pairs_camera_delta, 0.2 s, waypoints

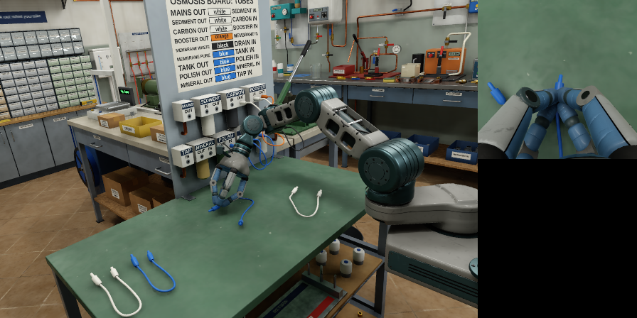R -58 130 1092, -38 90 -21, -15 16 98, 2, tips 0 -8 160, 10 0 160, 0 13 157, -13 0 157. Base. Camera 538, -8 -94 -34

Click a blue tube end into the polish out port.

position x=+5 y=-8 z=-2 rotation rx=-0.1 ry=-0.1 rz=-0.1 grip=-2 thumb thumb_x=+0 thumb_y=+12 thumb_z=-7 index index_x=-17 index_y=+0 index_z=-9 middle middle_x=+0 middle_y=-11 middle_z=-6 ring ring_x=+11 ring_y=+0 ring_z=-6 | base forward=+0 left=+0 turn_left=+0.0
